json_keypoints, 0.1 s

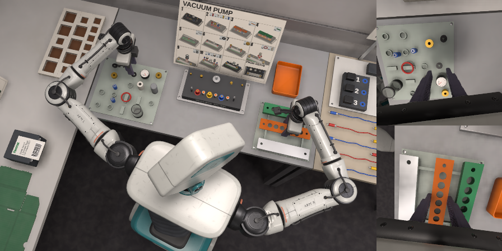R 484 -246 874, 0 1 -100, 98 22 0, 45. L 421 446 931, 0 -1 -100, 95 31 0, 40. Base. Camera -69 -76 2267, 26 14 -96, 45 -89 -1
{"right": {"points": [484.2, -247.0, 994.4, 451.9, -253.4, 874.5, 515.5, -239.1, 874.3]}, "left": {"points": [421.5, 446.4, 1051.1, 449.9, 455.2, 931.0, 392.6, 436.3, 931.2]}, "base": [0.0, 0.0, 0.000]}

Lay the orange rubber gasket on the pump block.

{"right": {"points": [484.3, -246.9, 994.4, 456.8, -252.4, 874.5, 510.8, -240.3, 874.3]}, "left": {"points": [421.0, 448.8, 1027.1, 449.4, 458.3, 907.1, 392.1, 439.3, 907.2]}}
